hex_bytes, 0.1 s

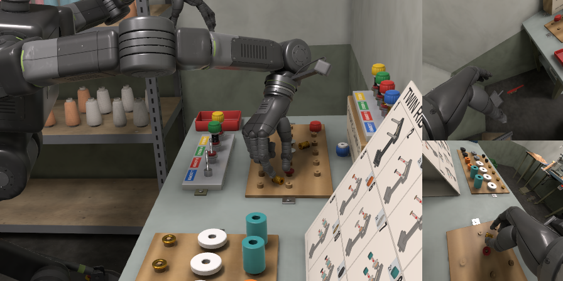R 96 466 951, 17 97 -20, -76 0 -65, 12, tips 15 28 125, 15 65 125, 6 44 74, -10 40 66, -22 39 60. L -79 312 1563, 0 100 0, -99 0 -12, 96, tips 15 12 123, 21 -106 124, 4 -106 125, -13 -107 122, -28 -104 102. Base. Camera 508, -3 39 92, 100 7 0

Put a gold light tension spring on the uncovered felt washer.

7E27FE82F800800800E12800800800800800800800800800800800800800800800800800800800800800000800800800800800800800800800800800800800800800800800800
